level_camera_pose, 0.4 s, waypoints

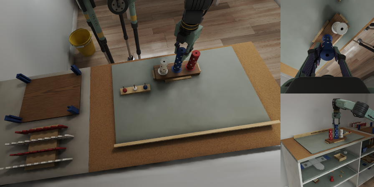R 150 509 418, 0 100 0, -73 0 69, 36. Base. Camera 682, -7 92 40, 100 8 0
R537627355500600500427500569036 B500500500

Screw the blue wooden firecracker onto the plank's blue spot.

R537628355500600500480500598026
